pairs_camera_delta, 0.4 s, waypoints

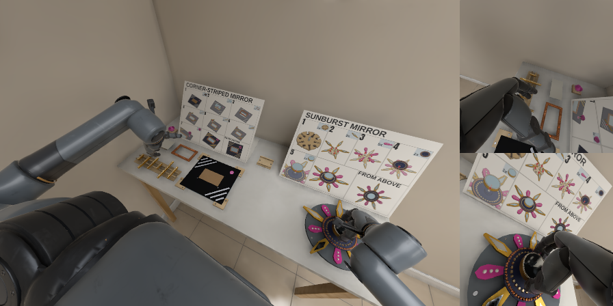R 381 254 531, -3 68 74, 65 -55 53, 51, tips 15 12 124, 27 80 125, 6 79 124, -14 42 57. L -256 -47 646, 32 1 95, 89 -35 -30, 96, tips 17 13 122, 29 -106 123, 6 -107 125, -18 -107 121. Base. Camera 612, 0 -67 -74

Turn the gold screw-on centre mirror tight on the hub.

R: position x=-1 y=+0 z=+3 rotation rx=-0.5 ry=+25.1 rz=+27.1 grip=-14 thumb thumb_x=+5 thumb_y=+15 thumb_z=-2 index index_x=-1 index_y=-6 index_z=+0 middle middle_x=+0 middle_y=-6 middle_z=-1 ring ring_x=+0 ring_y=+1 ring_z=+0 | L: position x=-1 y=+0 z=+1 thumb thumb_x=+0 thumb_y=+0 thumb_z=+0 index index_x=+0 index_y=+0 index_z=+0 middle middle_x=+0 middle_y=+0 middle_z=+0 | base forward=+0 left=+0 turn_left=+0.0
